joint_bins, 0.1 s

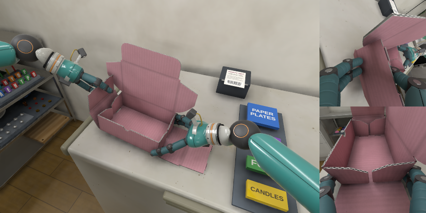R joints 76 66 -51 99 124 -41 30, 551 -58 813, 12 88 -46, 99 -13 0, 126, tips 0 -81 142, 12 73 147, -12 69 148. L joints 97 85 -64 102 -57 45 -80, 588 164 904, 29 -71 -65, -42 -70 58, 39, tips 0 28 145, 12 -28 146, -12 -29 146. Torso joints 348. Base. Camera 193 -158 1269, 70 24 -68, 32 -95 0

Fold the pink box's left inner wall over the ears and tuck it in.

128 128 128 128 128 128 128 242 128 128 128 128 128 128 128 128 128 126 131 132 122 135 136 119 65 128 127 128 128 129 128 128 128 128 128 128 128 128
